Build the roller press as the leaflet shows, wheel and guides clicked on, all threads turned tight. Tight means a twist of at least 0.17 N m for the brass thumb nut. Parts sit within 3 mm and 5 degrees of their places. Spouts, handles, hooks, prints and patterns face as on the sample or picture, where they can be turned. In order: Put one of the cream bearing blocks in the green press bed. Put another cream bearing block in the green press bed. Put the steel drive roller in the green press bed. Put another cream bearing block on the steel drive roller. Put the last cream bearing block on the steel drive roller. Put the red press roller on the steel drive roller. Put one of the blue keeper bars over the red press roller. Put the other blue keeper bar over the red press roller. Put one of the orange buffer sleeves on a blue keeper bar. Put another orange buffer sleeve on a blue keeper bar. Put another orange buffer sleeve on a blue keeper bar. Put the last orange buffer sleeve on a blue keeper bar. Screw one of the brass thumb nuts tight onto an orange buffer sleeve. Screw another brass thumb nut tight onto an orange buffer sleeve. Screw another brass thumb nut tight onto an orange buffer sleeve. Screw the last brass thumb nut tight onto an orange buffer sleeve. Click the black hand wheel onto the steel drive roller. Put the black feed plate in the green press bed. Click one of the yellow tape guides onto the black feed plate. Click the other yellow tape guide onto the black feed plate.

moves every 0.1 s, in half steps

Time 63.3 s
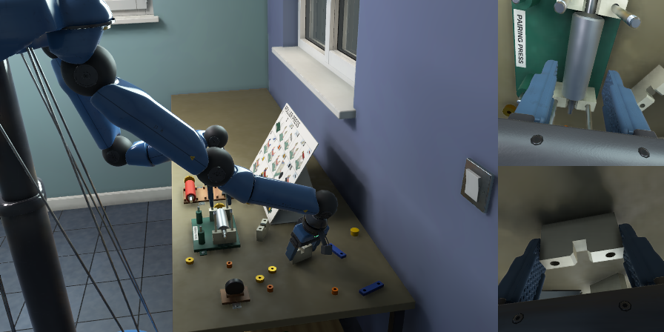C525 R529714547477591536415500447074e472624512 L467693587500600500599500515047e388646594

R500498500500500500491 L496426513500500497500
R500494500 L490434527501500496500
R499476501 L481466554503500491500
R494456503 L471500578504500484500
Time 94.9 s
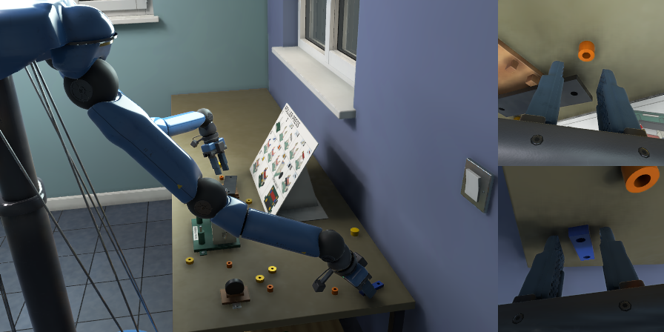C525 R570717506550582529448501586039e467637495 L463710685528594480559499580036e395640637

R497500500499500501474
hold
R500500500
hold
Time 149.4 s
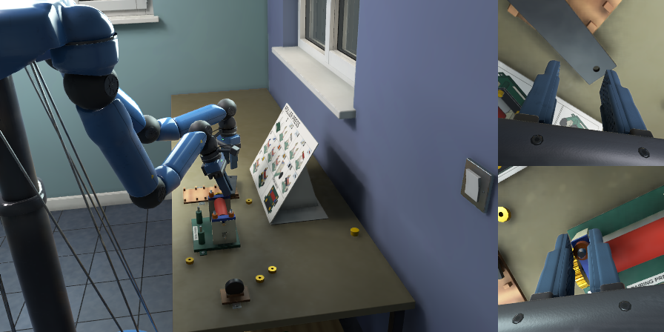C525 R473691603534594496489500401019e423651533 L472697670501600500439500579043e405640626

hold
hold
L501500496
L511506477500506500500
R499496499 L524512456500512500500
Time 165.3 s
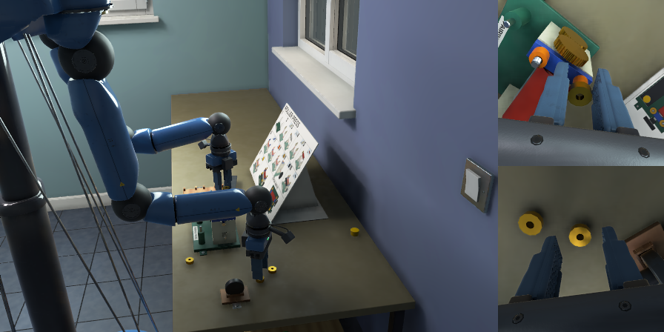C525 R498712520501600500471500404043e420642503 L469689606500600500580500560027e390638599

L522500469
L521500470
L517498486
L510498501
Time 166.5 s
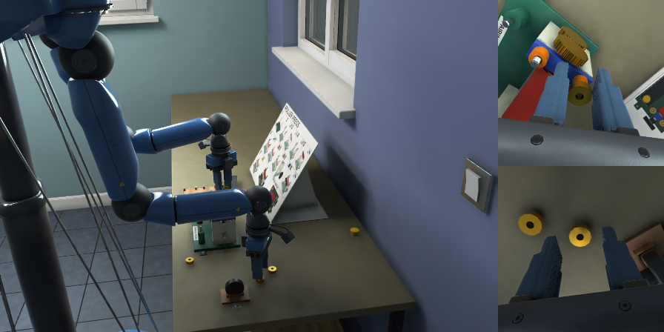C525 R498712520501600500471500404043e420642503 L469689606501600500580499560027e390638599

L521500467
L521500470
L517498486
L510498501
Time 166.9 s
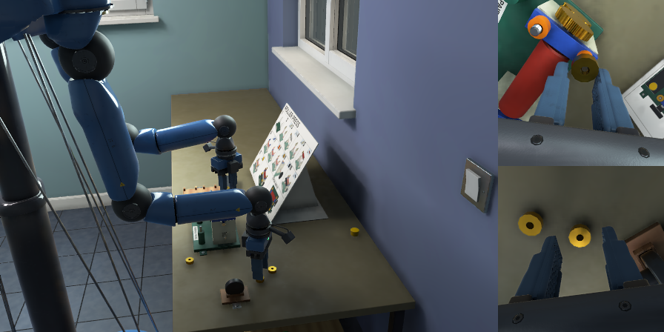C525 R498712520500600500471500404043e420642503 L474689601500600500580499560027e394636597

L496500516
L485500527
L478500534
L479500533
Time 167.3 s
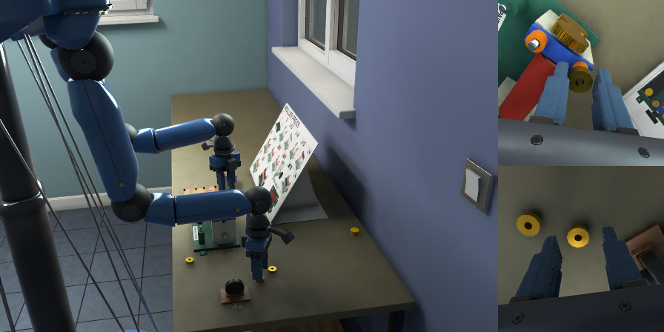C525 R498712519501600500471501404043e420642503 L471689605500600500580500560027e392637598

L483500517
L490500501
L503502486
L517500474
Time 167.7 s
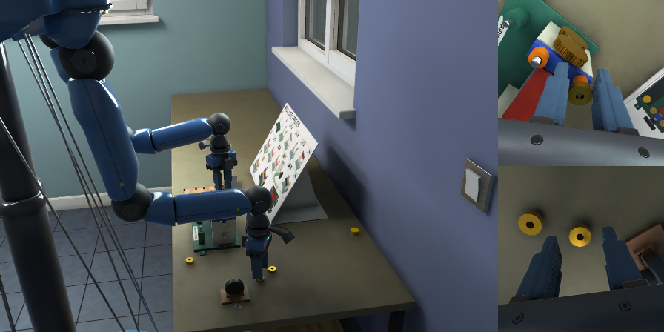C525 R498712520501600500471500404043e420642503 L469689606501600500580499560027e390638598

L521498470
L520498472
L517500486
L511500500
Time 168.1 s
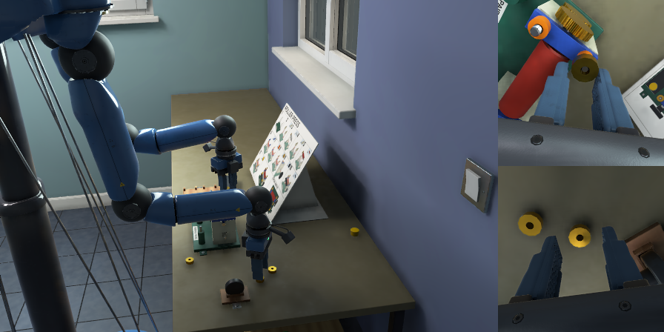C525 R498712520500600500471500404043e420642503 L473689601500600500580500560027e394636597

L496500516
L485500527
L480500534
L479500533
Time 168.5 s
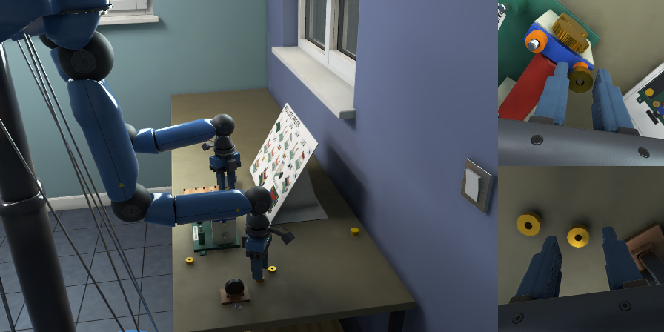C525 R498712519501600500471501404043e420642503 L472689604500600500580500560027e392637598

L482500519
L489500503
L503500486
L515498476
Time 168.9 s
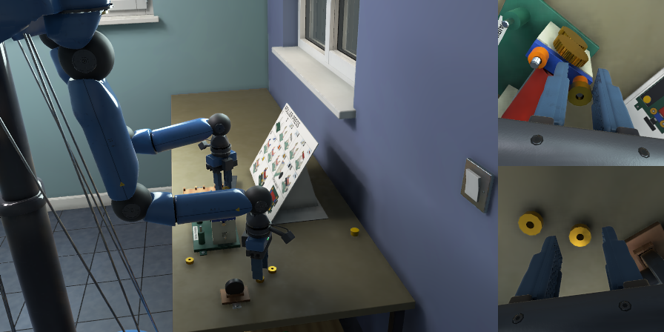C525 R498712520501600500471500404043e420642503 L469690606501600500580499560027e390638598

L521498470
L518500473
L504500496
L492500517
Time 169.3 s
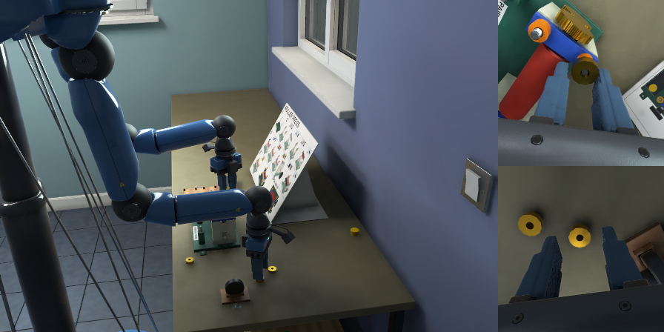C525 R498712520500600500471500404043e420642503 L473690602500600500580499560027e393637597

L490500518
hold
hold
hold
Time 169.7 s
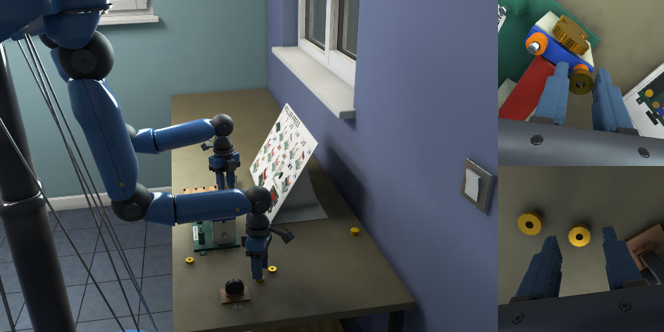C525 R498711520501600500471500404043e420642503 L471690604501600500580499560027e392637598

L500498500500504500500
L500498500500508500491
hold
hold
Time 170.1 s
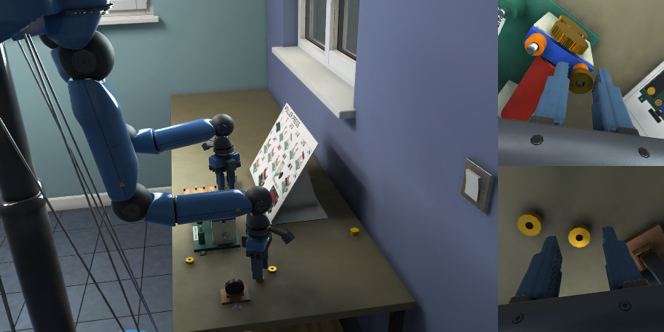C525 R498712520500600500471500404043e420642503 L472689604500600500582500557027e392637598

hold
hold
hold
L500500500500506500500
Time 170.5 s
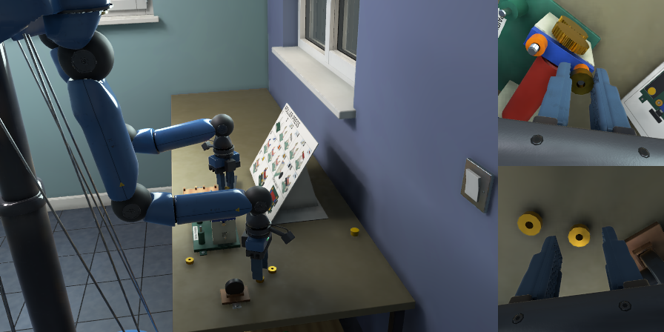C525 R498712520501600500471500404043e420642503 L471689604500600500582500557023e392637598

L500500500500536500493
L500500500500568500504
L500500500500580500500
L500500500501578499500
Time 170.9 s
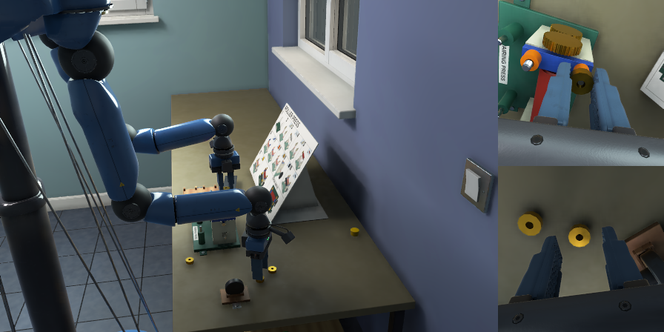C525 R498712520501600500471500404043e420642503 L471689604500600500597500526023e392637598

L500500500501568499500
L500500500500558500500
L500500500500548500500
L500500500500538500500
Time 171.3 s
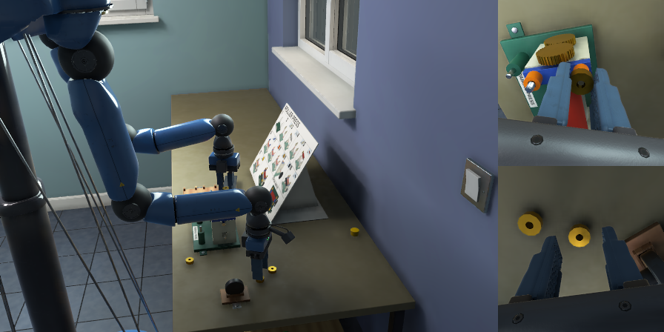C525 R498712520501600500471500404043e420642503 L471689604500600500597500477024e392637598

L500500500500522500500
hold
hold
R499514501500498500500 L500500500500504500510
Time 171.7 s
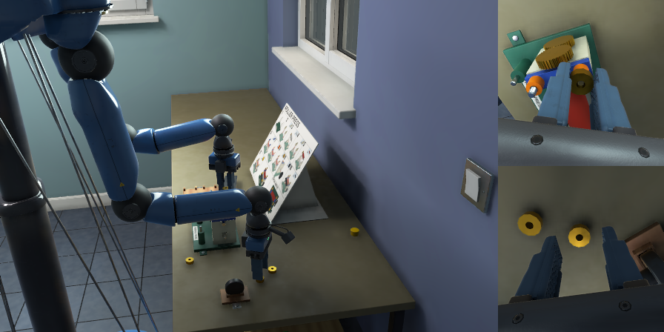C525 R498712520500600500471500404043e420642503 L472689604500600500595500469024e392637598

R499528504 L500500500500504500509
R499532504500498500500
R499526501
R499514501
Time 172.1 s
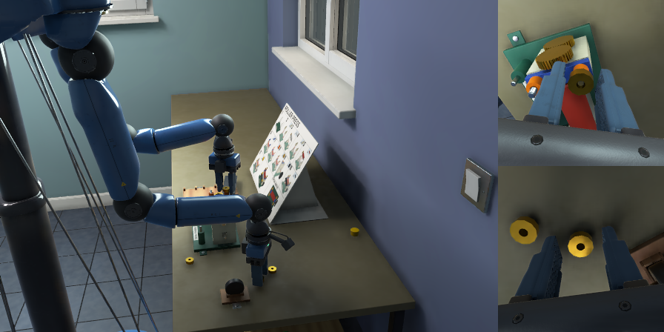C525 R498717520500600500473500404043e421642503 L472689604500600500595500468033e392637598

R500504500
hold
R500500500500500500476
hold
R500498500
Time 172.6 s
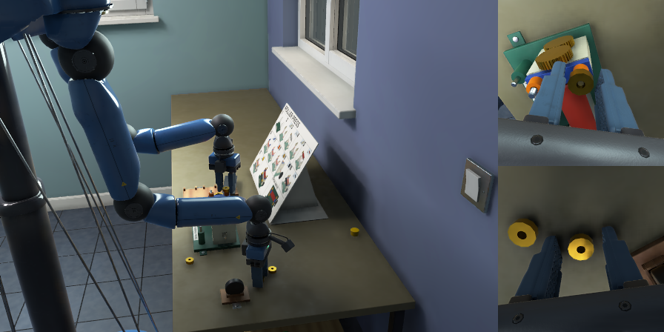C525 R498719520500600500473500404043e422642503 L472690604500600500594500467033e392637598

hold
hold
hold
L500496500
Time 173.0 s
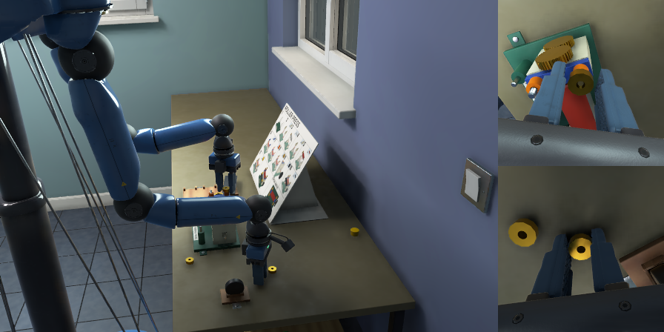C525 R498718520500600500473500404023e422642503 L472689604500600500594500467033e392637598

L499476501
R500500500500500500494 L499460510500498500536
L500472542500492500500
L499494575500488500500
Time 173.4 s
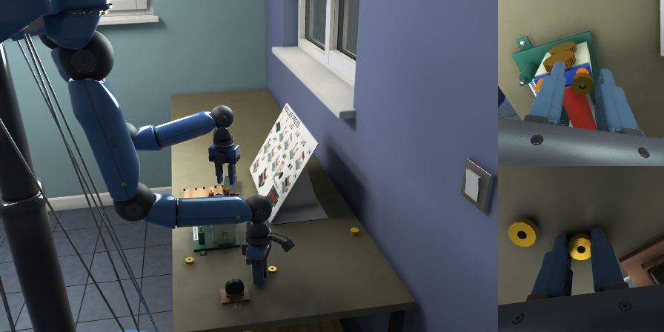C525 R498718520500600500473500404023e422642503 L472684608501600500595499470033e393637599

L498510591500486500500
R499496501 L498516596500486500500
R500476500 L496518598501484501500
R500452500 L498518596501484501500
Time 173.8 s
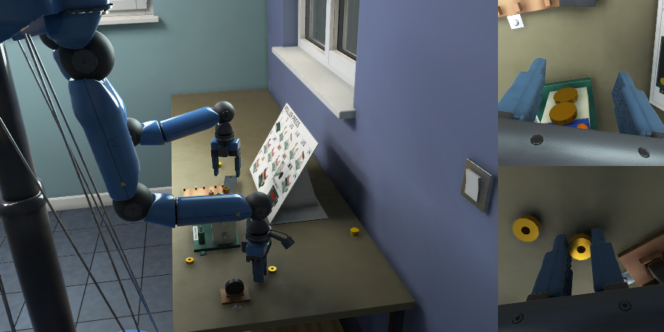C525 R498715520501600500473500404023e421642503 L471687632500600500598500482069e395635606

R499432501 L498518596500484500500
R496424507 L498516596501484499500
R489428526499502501500 L498518593501486499500
R479438547 L499520583500488500500
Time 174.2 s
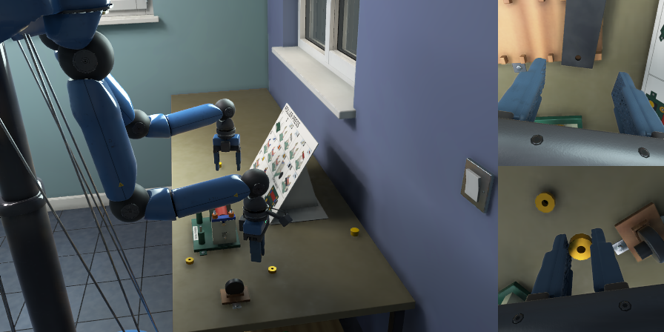C525 R496699524501600500472500404023e419643503 L471692653500600499600500494069e399631615

R469452568500504500500 L499524555501492501500
R462464584501506501500 L500526525503496500500
R461468588501504501500 L499516507
R460468589501504501500
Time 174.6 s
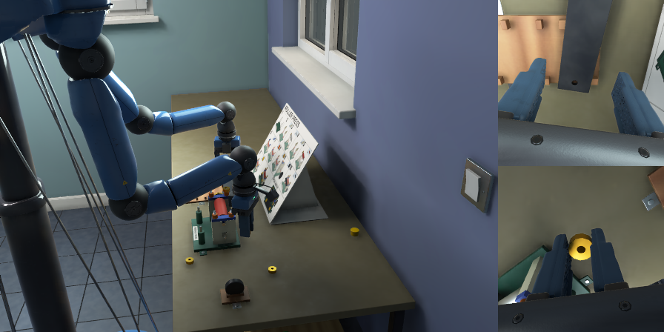C525 R488690543501600499469500405023e418643505 L471696659500600500600500497069e402629619

R461468591501506501500
R461468591501506501500
R462470589501504501500
R465474581500504500500
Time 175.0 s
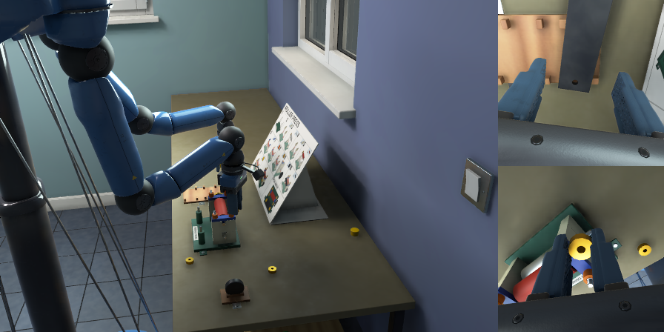C525 R480684563500600499465500406023e421642510 L471696658500600500600500496069e401629619

R475494557 L500500500
R487514530503502500500
R496516510
hold
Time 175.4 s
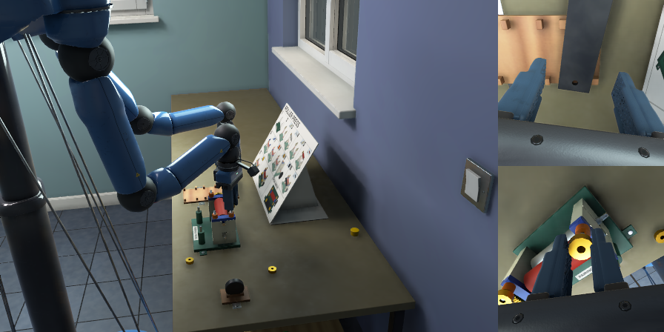C525 R477685569500600500464500407023e422641513 L471696658500600500600500496069e401629619

R499500499
hold
hold
R500500500
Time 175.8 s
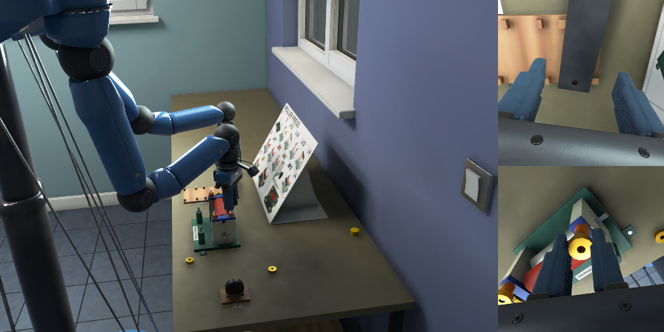C525 R477685569500600500464501407023e421641513 L471696658500600500600500496069e401629619

R500502500497500500500
R500506500
R499508499500500500500
R499508499
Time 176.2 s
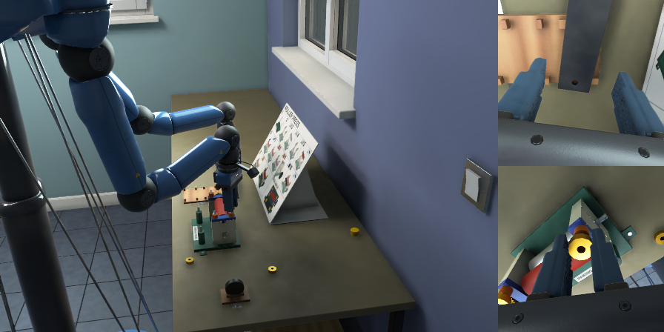C525 R477687568500600499464500407023e421641513 L471696658500600500600500496069e401629619

R500508500
R500508500
R500506500
hold
R500502500
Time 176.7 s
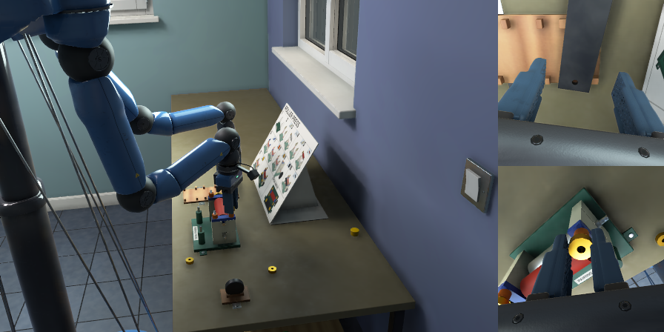C525 R477688568500600500464500407023e421641512 L471696658500600500600500496069e401629619

hold
hold
R500502500500536500500
R500502500500574500500
R500502500500586500500
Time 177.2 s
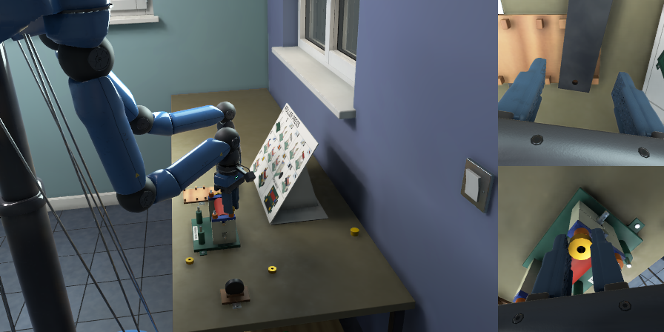C525 R477688568500600500440500420023e421641513 L471696658500600500600500496069e401629619

R499502501500588500500
R499502501500588500500
R499504501500580500510
R499504501500550500504
